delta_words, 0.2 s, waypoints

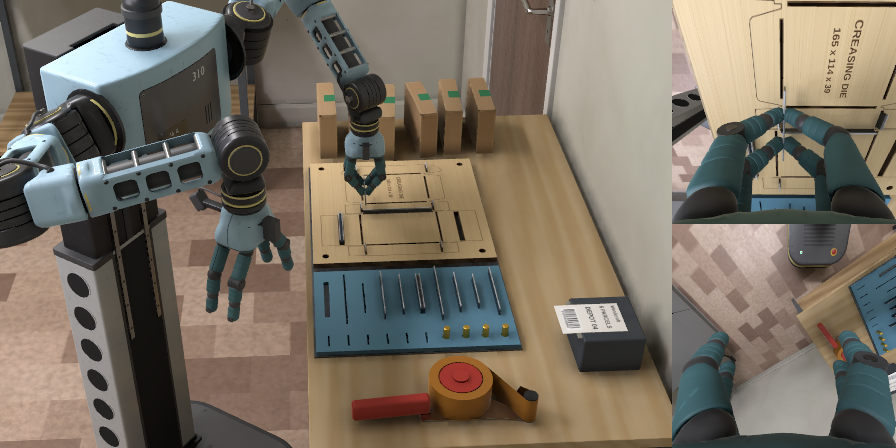R -135 887 1127, 0 100 0, 53 0 85, 112, tips 19 -66 131, 19 66 131, -19 66 131, -19 -66 131. L 43 1186 1840, 0 100 0, 100 0 3, 0, tips 18 6 130, 19 -6 130, -19 -6 130, -19 6 130. Base. Camera 2056, -1 57 82, 100 2 0

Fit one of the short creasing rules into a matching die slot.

R near 1 L left 4 down 4 away 57 tipaway 0t500486492i500522486m500523486r500477486 B500500500
